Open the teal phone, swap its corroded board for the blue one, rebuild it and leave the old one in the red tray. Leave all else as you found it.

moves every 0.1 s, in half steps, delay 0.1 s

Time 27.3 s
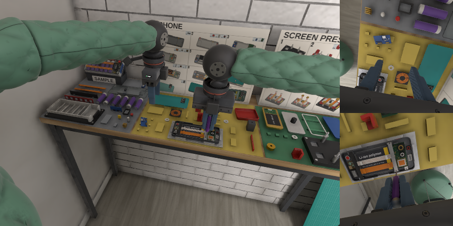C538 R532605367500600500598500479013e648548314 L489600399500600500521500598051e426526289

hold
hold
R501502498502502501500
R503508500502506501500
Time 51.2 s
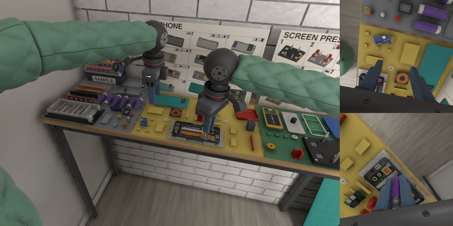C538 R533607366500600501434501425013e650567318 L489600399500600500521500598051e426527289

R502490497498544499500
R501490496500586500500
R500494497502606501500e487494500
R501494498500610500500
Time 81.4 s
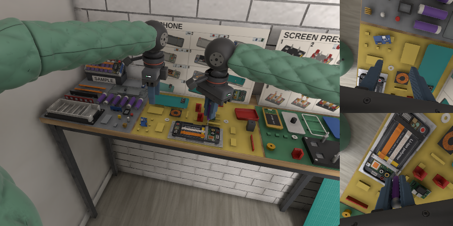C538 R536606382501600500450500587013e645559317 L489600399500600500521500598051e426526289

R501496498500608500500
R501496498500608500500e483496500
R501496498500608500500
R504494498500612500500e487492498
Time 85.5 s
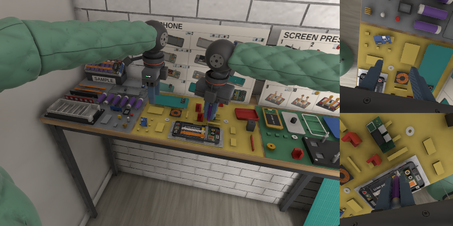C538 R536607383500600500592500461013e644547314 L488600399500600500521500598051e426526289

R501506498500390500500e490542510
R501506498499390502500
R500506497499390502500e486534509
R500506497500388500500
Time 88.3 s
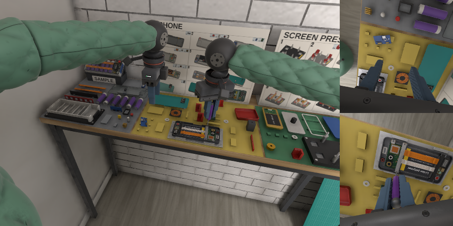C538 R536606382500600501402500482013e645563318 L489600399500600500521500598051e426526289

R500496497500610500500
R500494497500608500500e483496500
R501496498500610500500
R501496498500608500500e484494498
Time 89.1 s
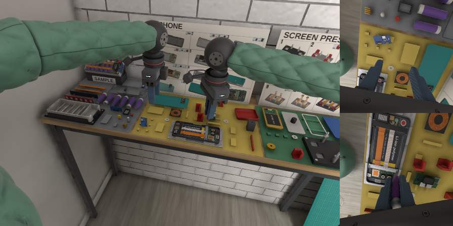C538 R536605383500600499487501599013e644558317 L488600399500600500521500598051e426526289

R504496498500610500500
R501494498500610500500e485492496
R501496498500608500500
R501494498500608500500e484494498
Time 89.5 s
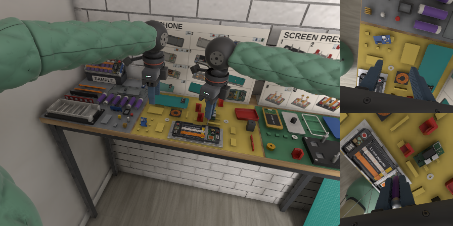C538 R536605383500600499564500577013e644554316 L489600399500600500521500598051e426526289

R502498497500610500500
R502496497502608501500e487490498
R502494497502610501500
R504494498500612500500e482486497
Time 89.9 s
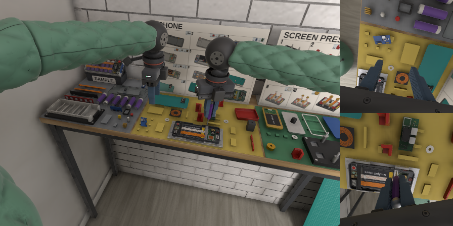C538 R536605383500600500600500507013e644550315 L489600399500600500521500598051e426526289

R502496497499610502500
R502496497500604500500e480488497
R502496497500574500500
hold
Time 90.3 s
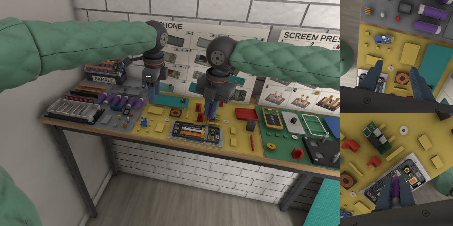C538 R537605383500600500575500434013e644545313 L489600399500600500521500598051e426526289

hold
R502496497500500500500
hold
R500498497
R500502497500504500500
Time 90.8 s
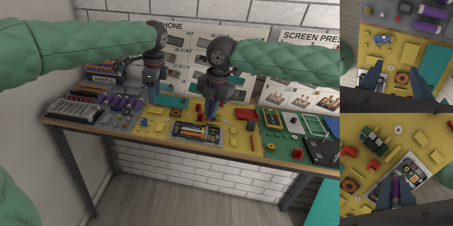C538 R537605383499600500571500430013e644544313 L489600399500600500521500598051e426526289

R501506496500510500500
R501506496
R502504497
hold
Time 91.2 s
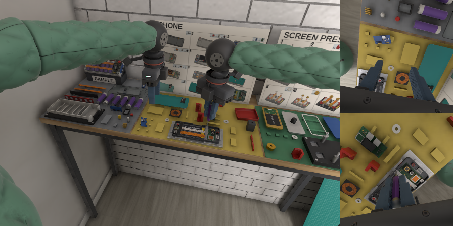C538 R536607383500600500568500427013e643544313 L488600399500600500521500598051e426526289

R503496500500502500500
R501496498
hold
R500496497
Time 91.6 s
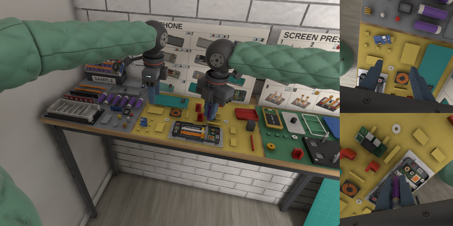C538 R536607383499600500567500426013e643545313 L488600399500600500521500598051e426526289

R499496494
R502496494
R505496496
hold
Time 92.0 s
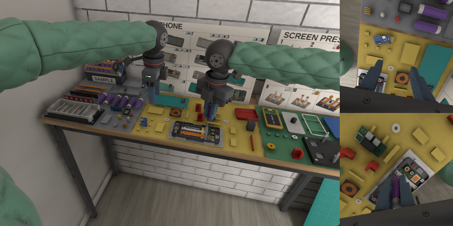C538 R536607382499600500567500426013e643544313 L488600399500600500521500598051e426526289

R503498500
hold
R501498498
R501500496
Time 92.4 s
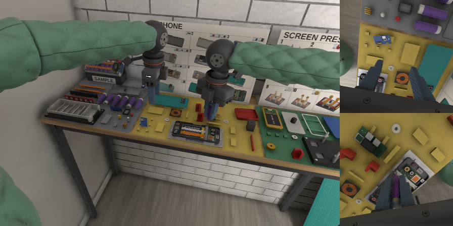C538 R536607383499600500567500426013e644545313 L488600399500600500521500598051e426526289

R502502497
hold
hold
R501504498500454500500e484524508
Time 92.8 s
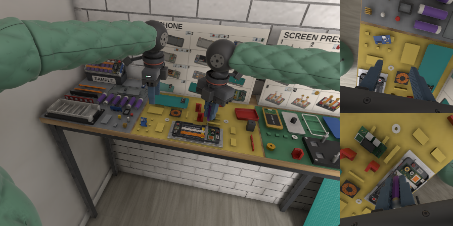C538 R536607383499600500567501426013e644545313 L488600399500600500521500598051e426526289

R501504498500408500500
R501506498500390500500e486540512
R501504498500390500500
R500504497500386500500e487542510
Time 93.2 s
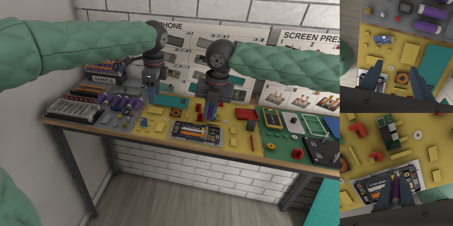C538 R536607383499600499598501481013e644548314 L489600399500600500521500598051e426526289

R500506497500390500500
R501506496500388500500e488536509
R501506496500388500500
R501506496500388500500e487532508
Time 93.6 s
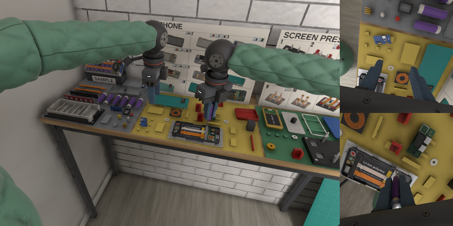C538 R536607383500600500581500559013e644553316 L489600399500600500521500598051e426526289

R501506496500390500500
R502506497500386500500e487530508
R502506497498388499500
R501506496498388499500e482528507
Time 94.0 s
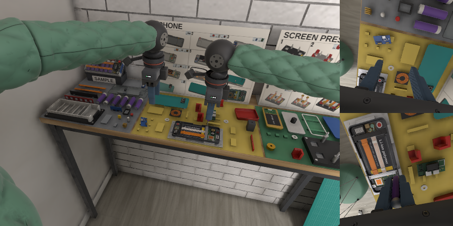C538 R536607383500600500512500599013e645556316 L488600399500600500521500598051e426526289

R501506496500390500500
R501506496500390500500e488530506
R502506497498388499500
R502506497498388499500e486528505
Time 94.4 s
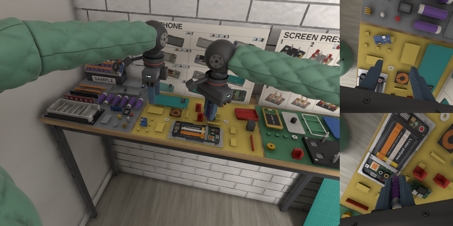C538 R536607383500600501436500577013e645560317 L489600399500600500521500598051e426526289

R502506497500386500500
R502506497500390500500e489524504
R502506497500390500500
R502506497498390499500e485522504
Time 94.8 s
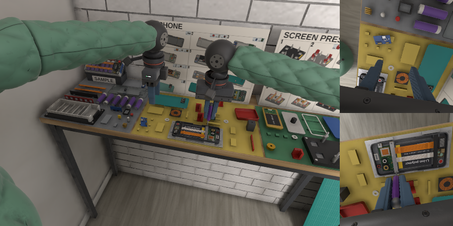C538 R536607382500600501400500495013e645563318 L489600399500600500521500598051e426526289

R502504497500386500500
R502504497500392500500e488518503
R502504497500428500500
R502500497
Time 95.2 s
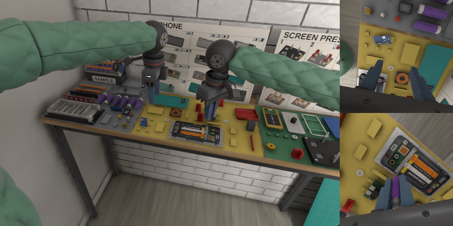C538 R536607382500600501426500433013e646565318 L488600399500600500521500598051e426527289

R502496497
R502490497500504500500
R501488496500538500500
R501490496500578500500
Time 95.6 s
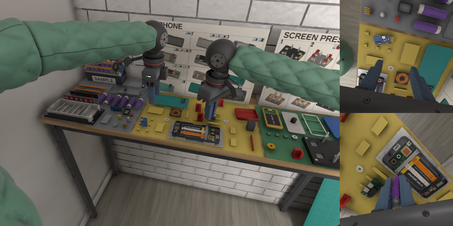C538 R536606382500600501426500433013e646564318 L488600399500600500521500598051e426527289

R500494497500600500500e479498501
R501494498500606500500
R501494498500604500500e483494500
R501494498500604500500
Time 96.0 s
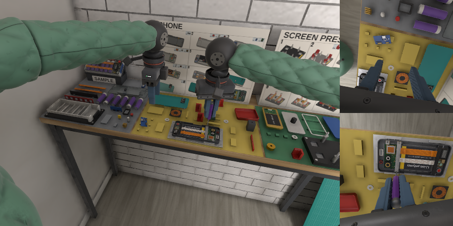C538 R536605382500600500400500500013e645563318 L489600399500600500521500598051e426526289

R501492498500604500500e480494500
R501496496500602500500e483496500
R502496497500568500500
R501496498
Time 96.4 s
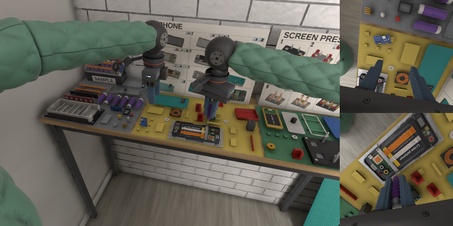C538 R536605382500600500428500569013e645559317 L488600399500600500521500598051e426526289

R501496498500504500500
hold
hold
R502502497500510500500
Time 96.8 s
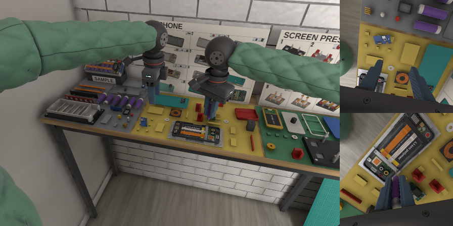C538 R536605383501600500429500571013e645559317 L489600399500600500521500598051e426526289

R501506498500518500500
R500506497500514500500
R500502497
R502500497
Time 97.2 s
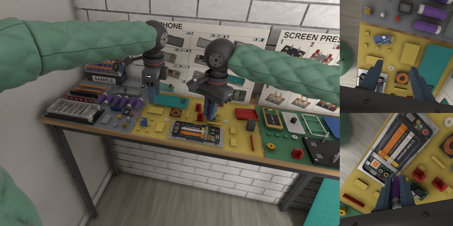C538 R536607383501600500436501577013e645560317 L489600399500600500521500598051e426526289

R504498498
R501496498
hold
R498496496
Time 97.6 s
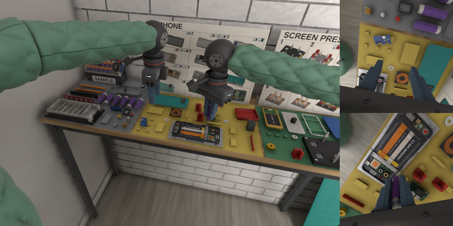C538 R536607383501600500436501577013e645560317 L489600399500600500521500598051e426526289

R501496496
R504496495
hold
R504498498
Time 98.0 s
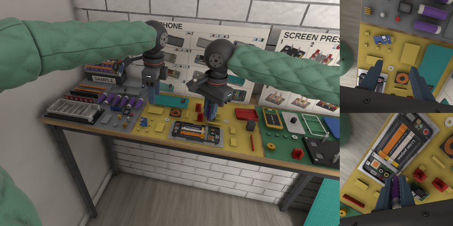C538 R536607382501600500436501577013e645560317 L488600399500600500521500598051e426526289

R503498500
R501498498
R500498497
R500500497
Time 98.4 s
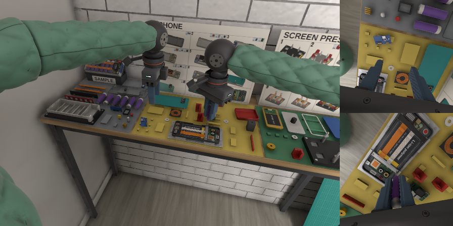C538 R536607383501600500436501577013e645560317 L488600399500600500521500598051e426526289

R502502497
R502502497
hold
hold
R502504497500464500500e486510502
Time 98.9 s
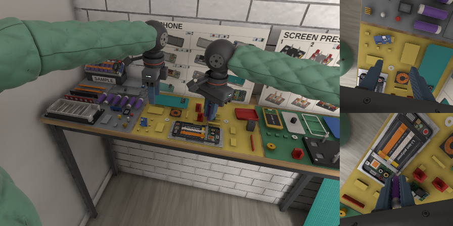C538 R536607383500600500436500577013e645560317 L489600399500600500521500598051e426526289

R502504497500430500500
R502506497500414500500
R502506497500412500500e486522505
R502504497500414500500
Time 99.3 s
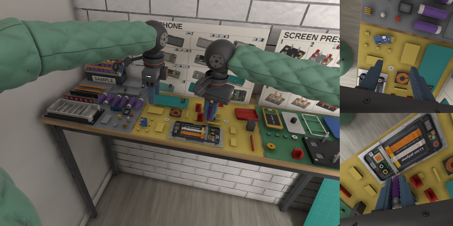C538 R536607382500600500411500545013e645562317 L488600399500600500521500598051e426526289

R502504497500418500500
R502504497500450500500
R502500497500482500500
R502496497
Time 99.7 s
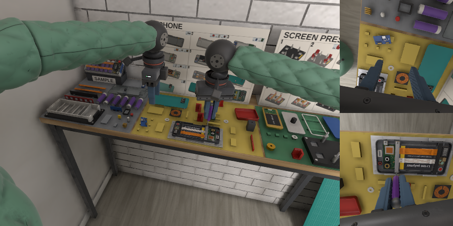C538 R536607382500600500400500493013e645564318 L488600399500600500521500598051e426526289

R502488497501502498500 L504496495500498500462
R512474497500520500500e491486498 L513496490498488503500
R530462497500542500500 L526496482496476509500
R557462501500570500500 L546498472492458514500e556456532
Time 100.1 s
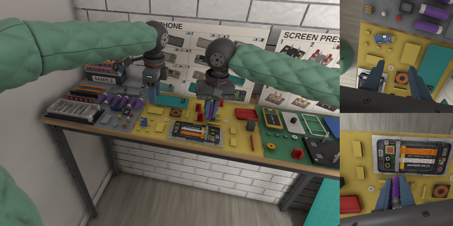C538 R538604383500600500400500502013e648560317 L490600398499600498515502599024e429524290

R582472502500594500500 L562500464488444519500
R593484503500606500500e562492492 L570502460487438520500
R592494504500610500500e560494490 L569504459487436520500
R580496503500614500500e553494490 L565504457484432521500e560494553
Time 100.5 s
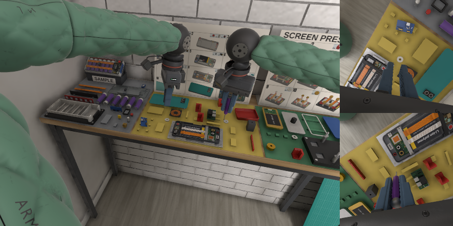C538 R553600383500600500418500558013e659557315 L501601392489599489480508598013e440514294

R570498500500612500500e544496491 L568502456484432521500e538528559
R564500501498610499500e540496490 L567506458486432522500e534538558
R559500502500600500500e534498491 L569504459487434520500e543524553
R548500499500568500500e526502495 L570502458485434519500e541522549
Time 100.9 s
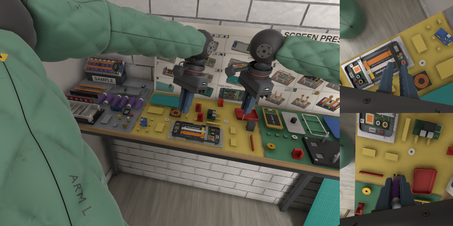C538 R568600384501600500488500599013e672554312 L515603383483594472434510574013e449514302

R537502498499534502500e514508498 L569504459485434519500e538522546
R518500499500514500500e503512502 L558516464487438520500e535526544
R506498499e491512506 L547524471490448517500e520540543
L530532480494470508500e511540536
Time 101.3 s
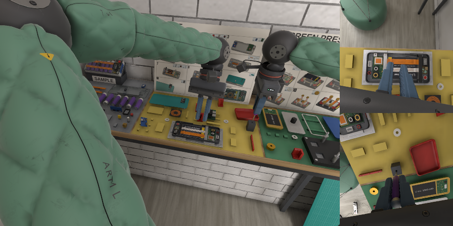C538 R576601384500600500523500597013e678553310 L531606374487588454405501530013e455519310

L517534488e511532528
L508520493
L504504495500500500500
hold
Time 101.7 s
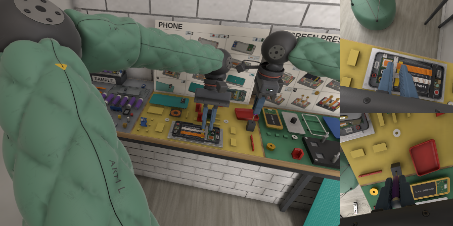C538 R576601384501600500522500597013e678553310 L534612372489587451402500521013e455522312

hold
hold
hold
hold
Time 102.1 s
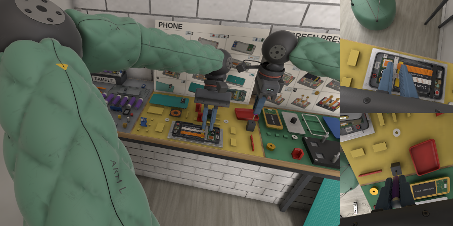C538 R576601384501600500522500597013e678553310 L534612372489587451402500521013e455521313

L500496497
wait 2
L501498498
hold
R502498497 L501496498
R502502497
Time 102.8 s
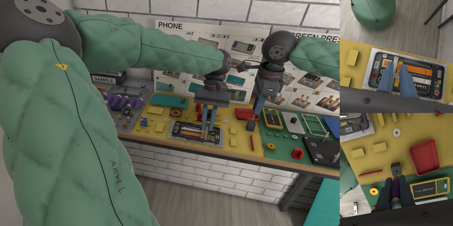C538 R576601384501600500522500597013e678553310 L533612372489587451402500521013e455522313

R502506497
R501506498
R501506498
R500506497
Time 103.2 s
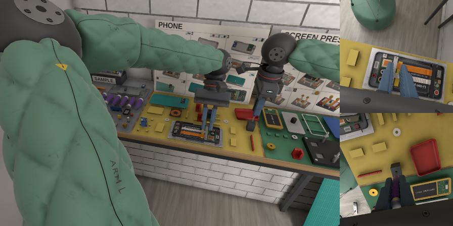C538 R576603384501600500522500597013e678554310 L533612372489587451402500521013e455521312

R501508496
R502508497
R501508498
R501508498
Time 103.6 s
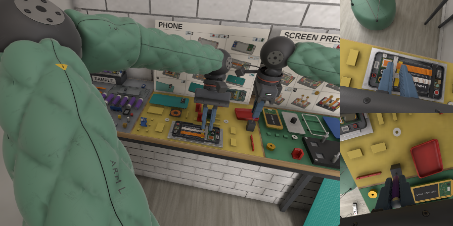C538 R576605384501600500522500597013e679555310 L533612372489587451402500521013e455521312

R500508497
R502508497
R502508497
R501508498
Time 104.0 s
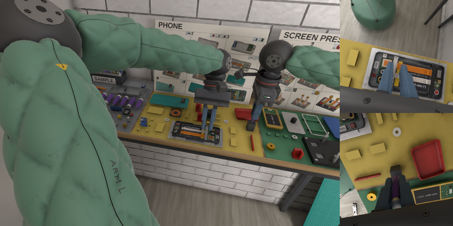C538 R576607384501600500522500597013e679557310 L533612372489587451402500521013e455521312

R500508497
R500508497
R502504497
hold
